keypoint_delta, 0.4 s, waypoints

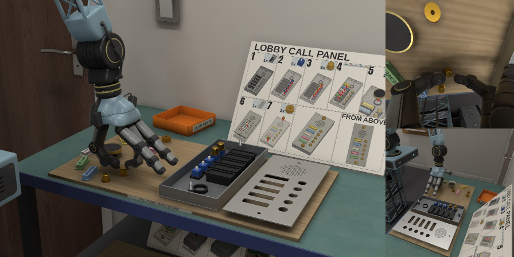R -162 527 1142, 15 99 -7, 88 -17 -45, 16, tips 0 -21 157, 30 122 159, 0 18 160, -30 124 157. Camera 557, 0 35 94, 100 -1 0

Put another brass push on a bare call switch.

R500508500495502502503500498t500500500i500504496m500500500r500500500
